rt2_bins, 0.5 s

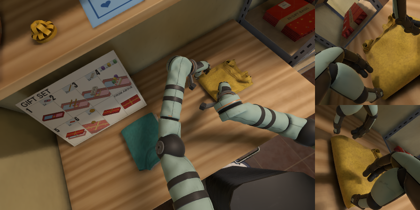R 536 20 58, 12 -8 -99, 85 -51 14, 37, tips 13 15 104, 18 64 105, 4 65 105. L 655 54 57, 4 -14 -99, -33 93 -14, 32, tips 13 -17 104, 18 -61 105, 3 -62 105. Base. Camera 327 251 655, 38 7 -92, -25 -95 -17

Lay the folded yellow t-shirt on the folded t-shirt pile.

0 129 131 120 128 128 98 139 128 128 128 128 128 128 128 128 128 128 130 121 128 127 126 154 128 128 128 128 128 128 128 128 128 128 128 128
